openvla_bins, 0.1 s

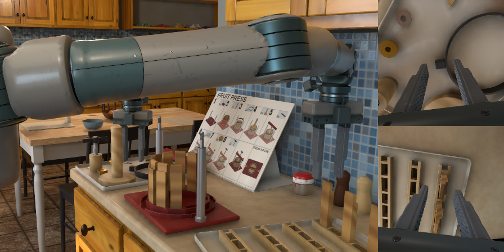R 320 108 1031, -2 98 18, 96 -3 28, 46. L -194 110 1556, -1 98 18, 97 5 -23, 46. Base. Camera 443, 1 -98 -18

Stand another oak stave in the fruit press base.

128 128 128 128 128 128 92 128 128 128 128 128 128 92 128 128 128
